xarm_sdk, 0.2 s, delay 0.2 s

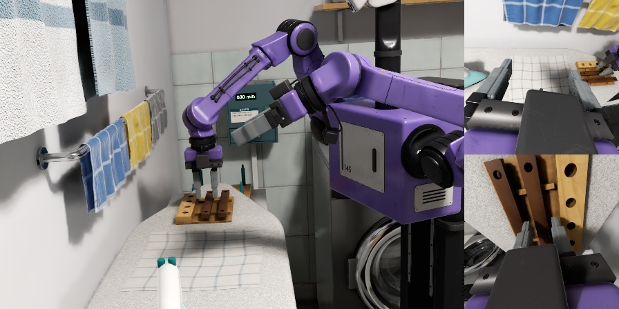R 480 -190 189, 0 1 -100, 93 -37 0, 33. L 500 191 420, 72 -51 -47, -57 -82 0, 94. Base. Camera 852 1120 612, -32 -92 -23, -94 34 -7
right.set_servo_cartesian([480.2, -190.4, 189.1, -179.8, -0.6, 68.2])
right.set_gripper_position(299)
left.set_servo_cartesian([499.9, 190.6, 419.9, 179.9, -62.2, -35.0])
left.set_gripper_position(850)
base.move(0.0, 0.0, 0.0)

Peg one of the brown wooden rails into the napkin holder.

right.set_servo_cartesian([480.6, -188.1, 177.8, -179.8, -0.5, 68.1])
left.set_servo_cartesian([500.0, 190.6, 419.9, 179.9, -62.2, -35.0])
